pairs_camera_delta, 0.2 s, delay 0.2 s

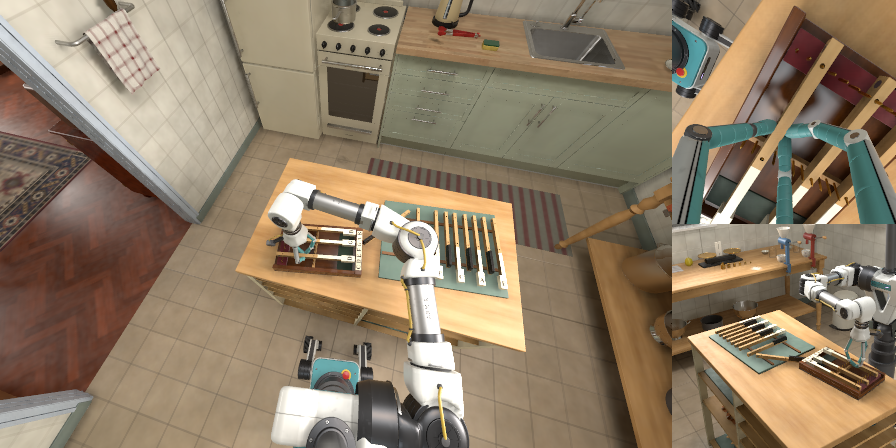R -123 114 905, 6 51 86, 7 -86 50, 6, tips 0 -16 199, 5 4 197, -5 4 197. Base. Camera 909, 0 -47 -88

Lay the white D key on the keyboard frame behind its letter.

position x=+0 y=+4 z=+8 grip=+6 thumb thumb_x=+0 thumb_y=+25 thumb_z=-10 index index_x=-5 index_y=-18 index_z=-5 middle middle_x=+4 middle_y=-18 middle_z=-5
